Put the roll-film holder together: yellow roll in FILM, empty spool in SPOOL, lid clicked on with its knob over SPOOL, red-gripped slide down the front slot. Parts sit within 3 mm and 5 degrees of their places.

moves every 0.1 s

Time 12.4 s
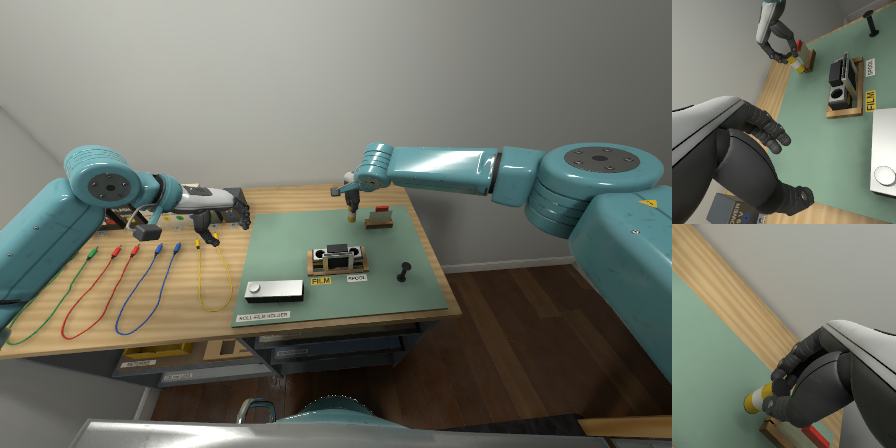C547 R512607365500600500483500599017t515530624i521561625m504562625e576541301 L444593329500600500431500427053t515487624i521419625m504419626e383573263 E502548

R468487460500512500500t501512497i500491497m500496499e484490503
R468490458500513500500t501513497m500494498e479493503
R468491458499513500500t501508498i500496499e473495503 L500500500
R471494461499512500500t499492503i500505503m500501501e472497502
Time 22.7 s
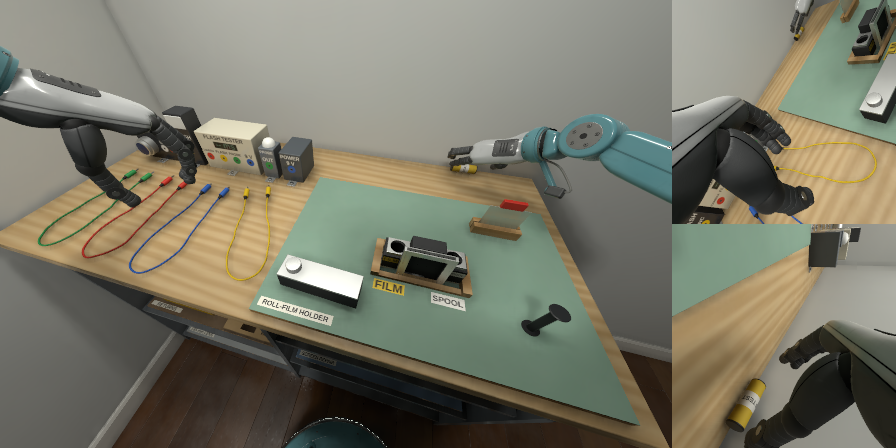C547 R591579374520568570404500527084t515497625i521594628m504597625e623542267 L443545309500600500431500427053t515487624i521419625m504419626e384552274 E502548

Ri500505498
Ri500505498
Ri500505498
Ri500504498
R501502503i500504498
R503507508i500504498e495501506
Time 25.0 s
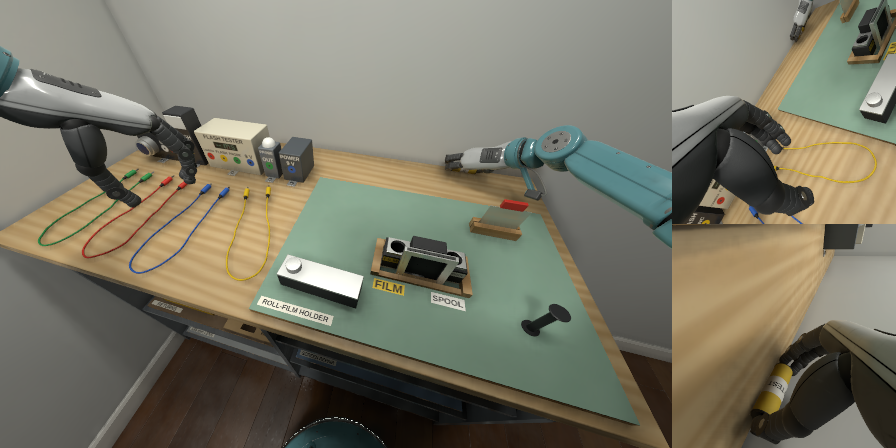C547 R594589385520568570404500528065t515508625i521590626m504585626e614548276 L443545309500600500431500427053t515487624i521419625m504419626e384552274 E502548

Rt500501500i500501500m500498500
Rt500506499i500499500m500496499
Rt500514499i500496500m500495499
Rt500515499i500493500m500494499
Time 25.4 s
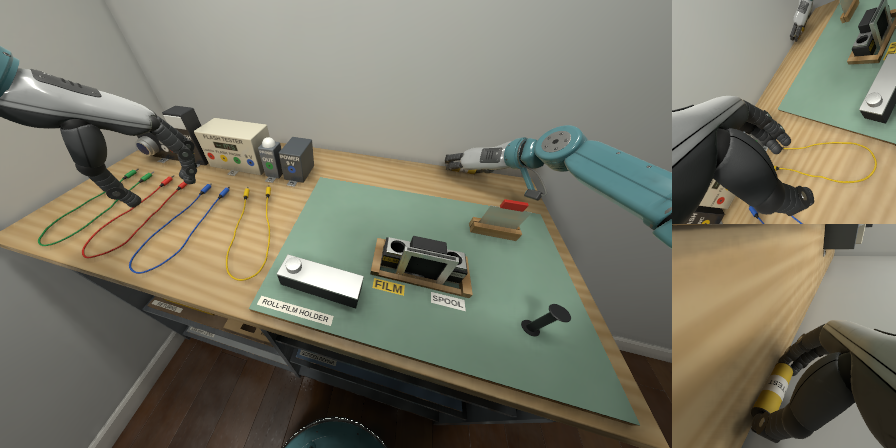C547 R594589385520568570404500528061t516510624i521586626m504586625e614548276 L443545309500600500431500427053t515487624i521419625m504419626e384552274 E502548

R500499499t500516499i500491500m500489499
R499494496
R498488492
R497483488
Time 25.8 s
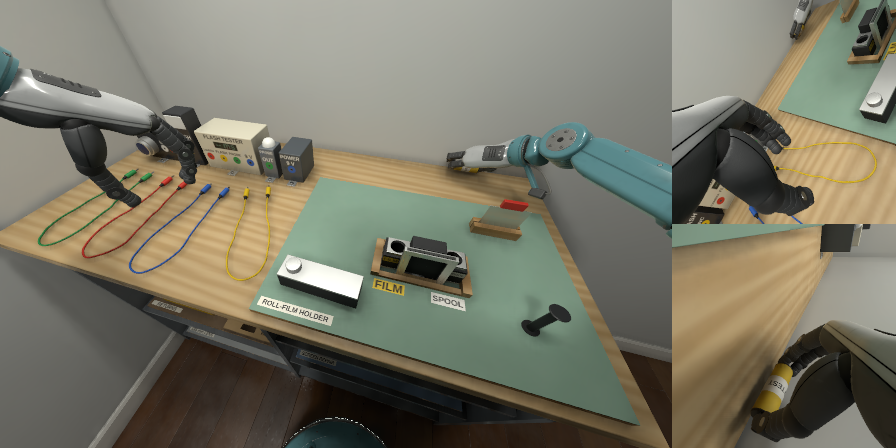C547 R594587383520568570404500528060t516510624i521585626m503584626e616546275 L443545309500600500431500427053t515487624i521419625m504419626e384552274 E502548

R496480486t500517498
R496474485e513483488
R496467484e513480486
R494461483e511480487
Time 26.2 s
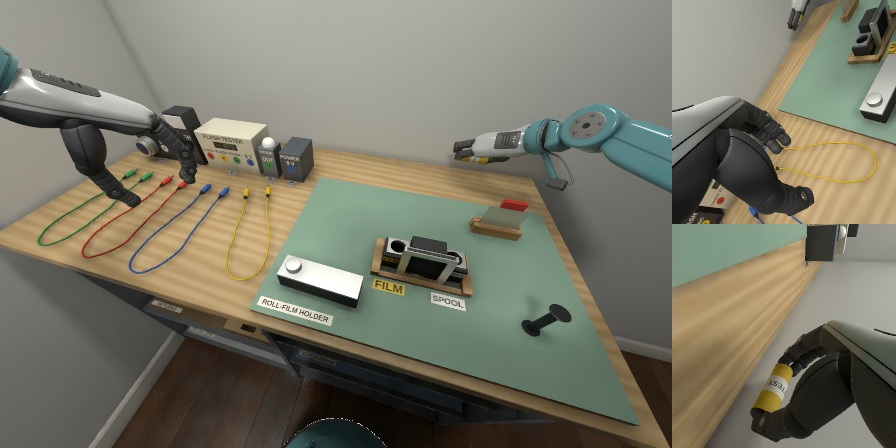C547 R592574376520568570404500528060t516510624i521585626m503584626e621540269 L443545309500600500431500427053t515487624i521419625m504419626e384552274 E502548

R490460482499500500500e509481488
R479465480497501501500
R468475479494503502500
R459486480493504502500 L500500500
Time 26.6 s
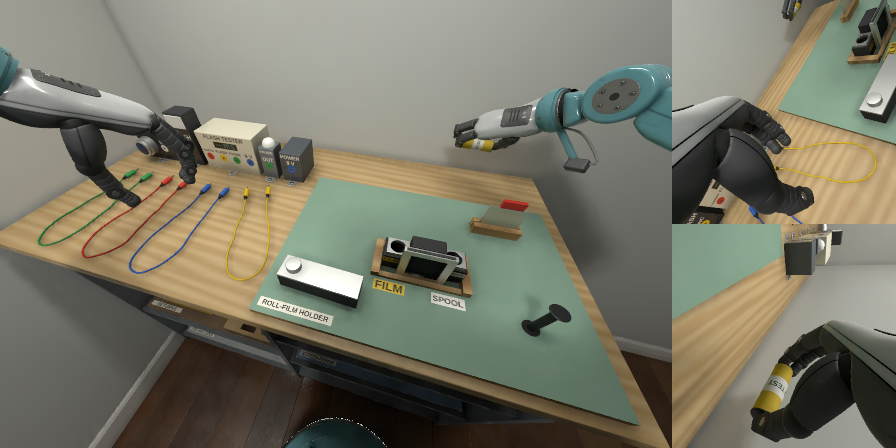C547 R582561368521572566405500531060t516510624i521585626m503584626e624532266 L443545309500600500431500427053t515487624i521419625m504419626e384552274 E502548

R453495481492505503500
R451501481492505503500
R451501481492504504500e488488513
R452501481491504504500
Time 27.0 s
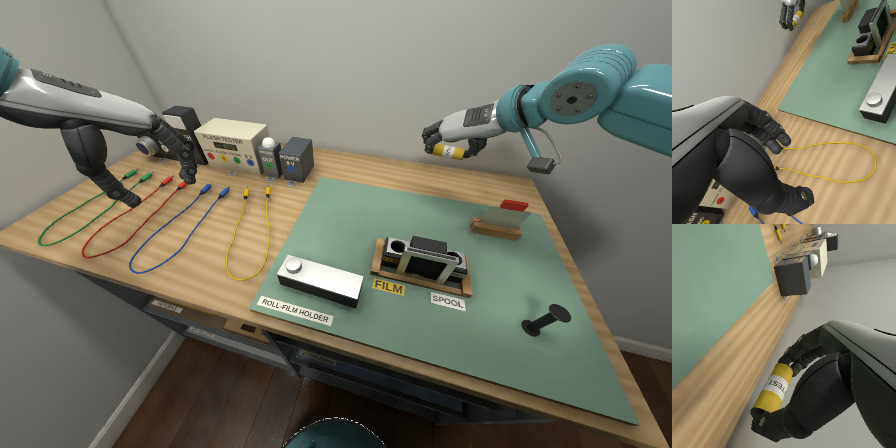C547 R562561359522580556407500537060t516510624i521585626m503584626e620528270 L443545309500600500431500427053t515487624i521419625m504419626e384552274 E502548

R452501482491505504500t499516498m501490498
R451502482492505504500
R451501482492505504500
R452500481492505504500
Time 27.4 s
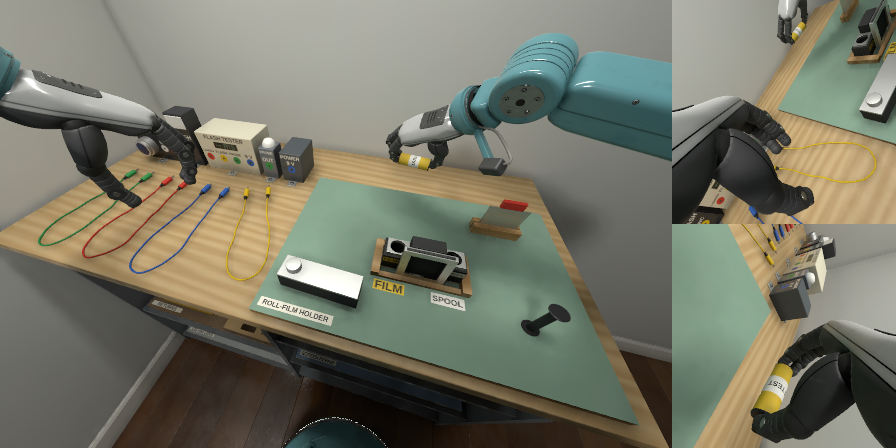C547 R541562351521587544410500543060t515510624i521585626m504584626e612525278 L443545309500600500431500427053t515487624i521419625m504419626e384552274 E502548

R452501481492504504500e474490519
R453503482492504504500e473491518
R454506483493504504500e473495517
R462513485494504504500e476502515
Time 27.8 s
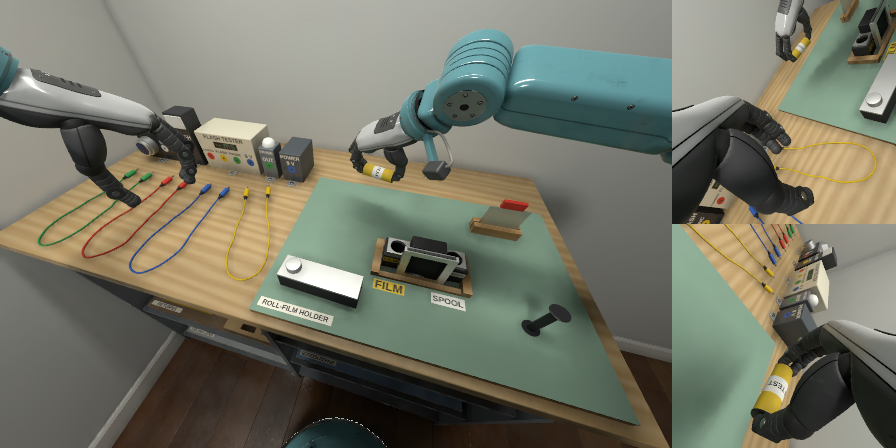C547 R524563344519592535412500548060t515510624i521585626m504584626e601521285 L443545309500600500431500427053t515487624i521419625m504419626e384552274 E502548

R471522488495503503500e481506512
R483528493497502502500
R491529497
R497525499
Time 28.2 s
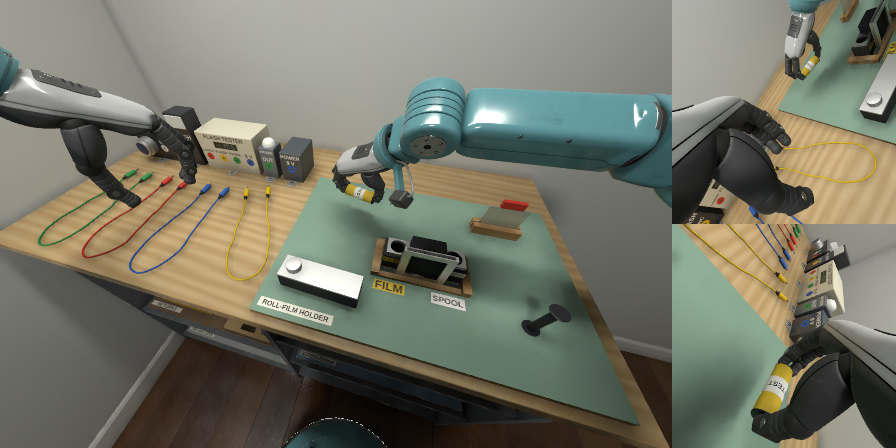C547 R515575341518594530414500551060t515510624i521585626m504584626e595525289 L443545309500600500431500427053t515487624i521419625m504419626e384552274 E502548

R499519500
R500510500
hold
hold
R500505500
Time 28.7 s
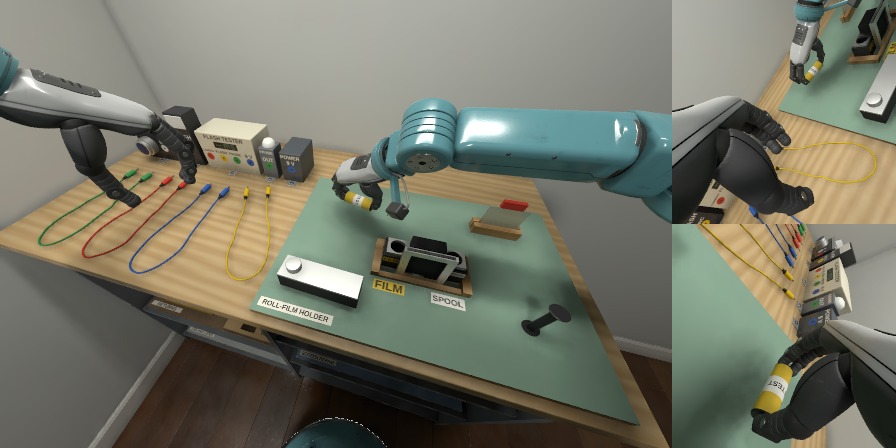C547 R515579341517594530414500551060t515510624i521585626m504584626e595528290 L443545309500600500431500427053t515487624i521419625m504419626e384552274 E502548

R500511500
R500513500
R500511500
R500508500
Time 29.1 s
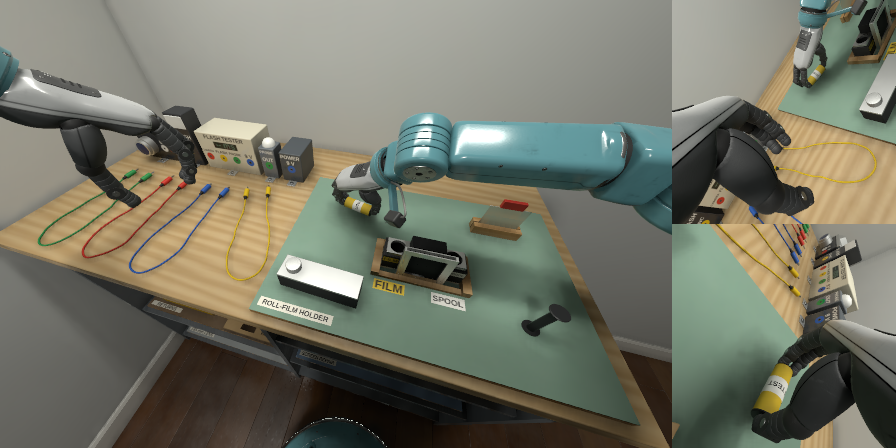C547 R515583341517594530414500551060t515510624i521585626m504584626e595531290 L443545309500600500431500427053t515487624i521419625m504419626e384552274 E502548

R500506500
R500504500
hold
hold
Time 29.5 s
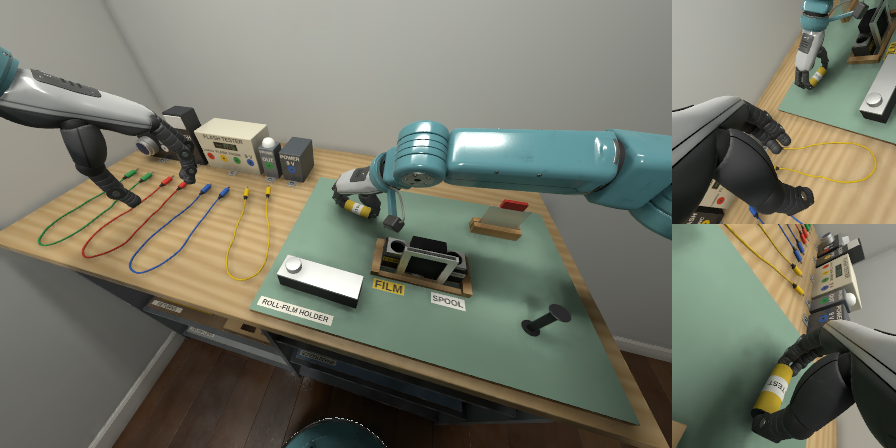C547 R515585341517594530414500551060t515509624i521585626m504584625e595532290 L443545309500600500431500427053t515487624i521419625m504419626e384552274 E502548

Rt500513499i500495500m500493499
Rt500504500i500498500m500498500
Rt500499500i500501500m500501500
Rt500499500i500501500m500501500
Rt500498500i500502500m500502500
Rt500498500i500503500m500502500
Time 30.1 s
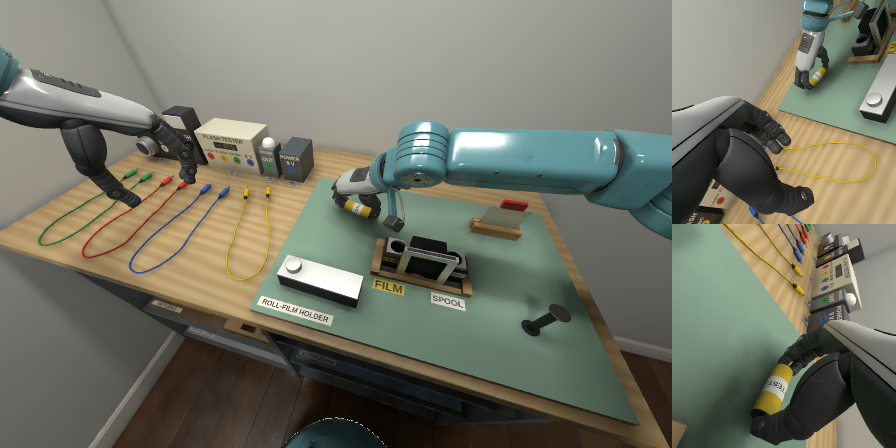C547 R515585341517594530414500551065t515507624i521587626m504586626e595532290 L443545309500600500431500427053t515487624i521419625m504419626e384552274 E502548

Rt500494500i500506500m500506500
Rt500492500i500508500m500508500
Ri500505500
Rt500497500
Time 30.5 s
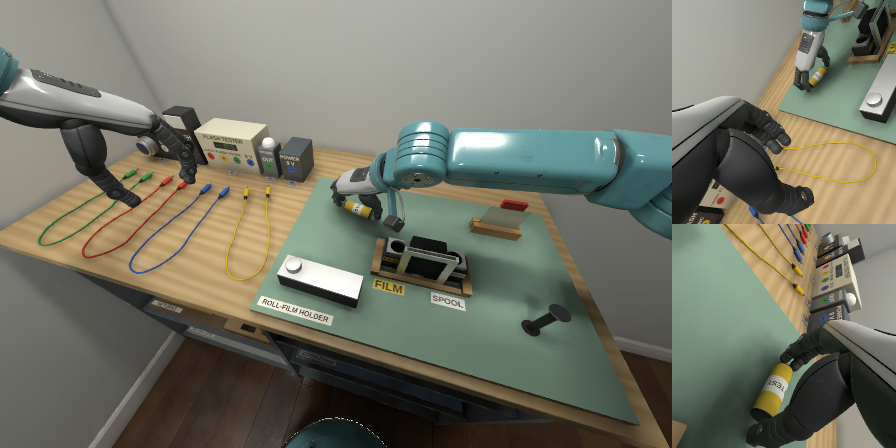C547 R515585341517594530414500551079t515500624i521594626m504593626e595532290 L443545309500600500431500427053t515487624i521419625m504419626e384552274 E502548

R500498499
R499492497
R497484495
R496476493e498483499
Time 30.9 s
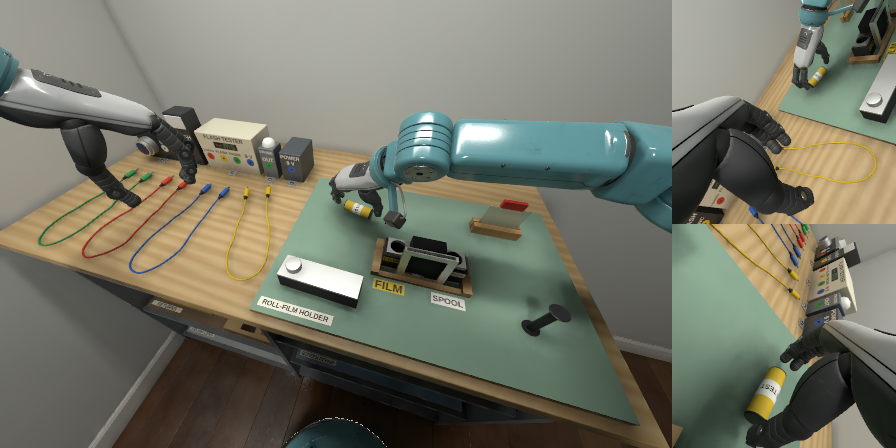C547 R514582340517594530414500551080t515499624i521594626m504594626e595530290 L443545309500600500431500427053t515487624i521419625m504419626e384552274 E502548

R495472491
R495475492
R496482494
R498490498
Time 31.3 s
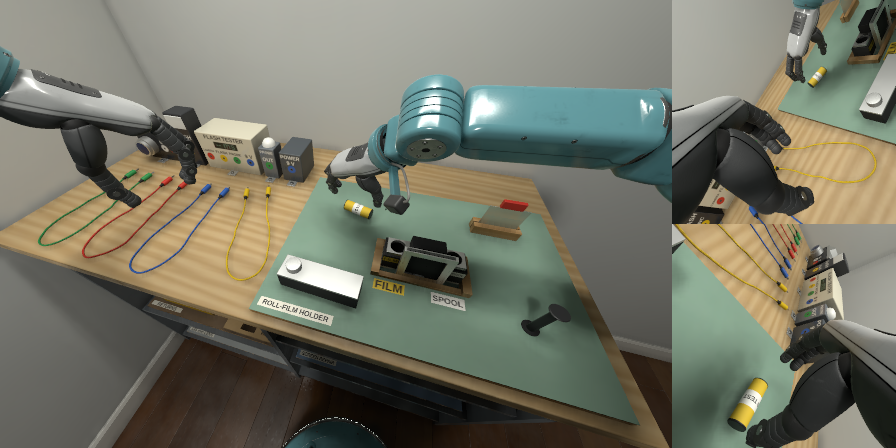C547 R512572336517594530414500551080t515499624i521594626m504594626e595524290 L443545309500600500431500427053t515487624i521419625m504419626e384552274 E502548

hold
R500500500
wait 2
R500498500 L500498500
R500493500e500503499 L500493499e498491496
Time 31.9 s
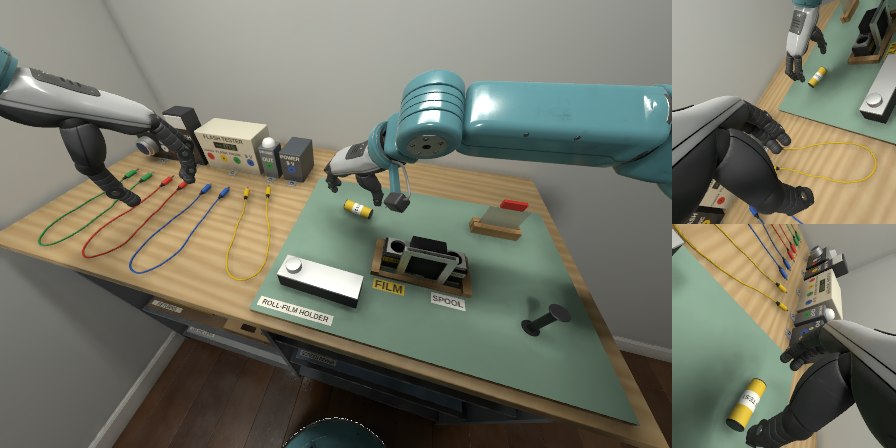C547 R512571336517594530414500551080t515499624i521594626m504594626e594524290 L443545309500600500431500427053t515487624i521419625m504419626e384552274 E502548

R500486499e499503498 L500487498e497483493
R500480498e498499496 L500480498501500500500e497477491
R500477499e497494495 L500476499e499474493
R500474500e496491495 L500473500e501472494
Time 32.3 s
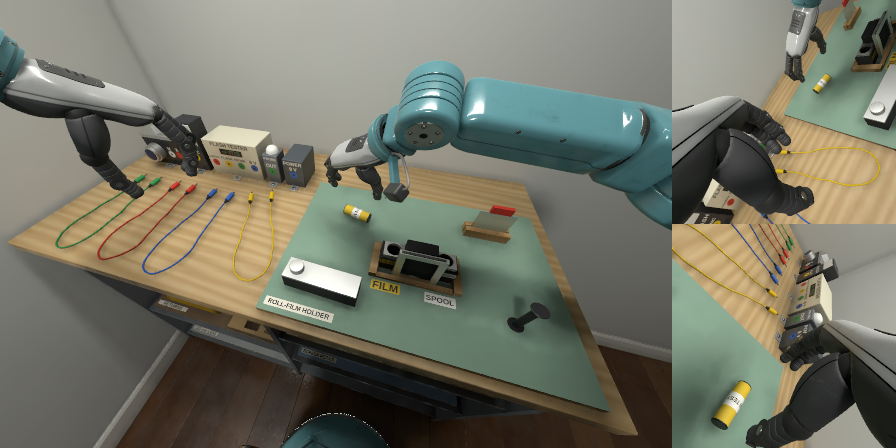C547 R512570340517594530414500551080t515499624i521594626m504594626e594531292 L443543313500600500431500427053t515487624i521419625m504419626e384551275 E502548

R500475500e496489494 L500475500e501474494
R500475500501500500500e496486494 L500476500e501475494
R500479500e497486494 L500479500e501477494
R500480500e497486494 L500480500e501478494
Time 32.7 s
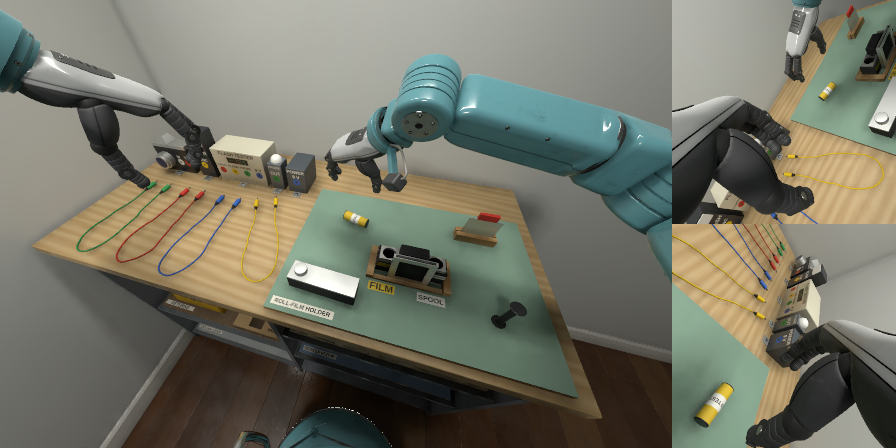C547 R512569344517594530414499551080t515499624i521594626m504594626e593534294 L443543316500600500431500427053t515487624i521419625m504419626e385548277 E502548

R500480500e496486494 L500480500e501478494
R500478500e496485494 L500478500e501477494
R500477500e495484495 L500477500e502476495
R500478501e495485495 L500478501e501477495
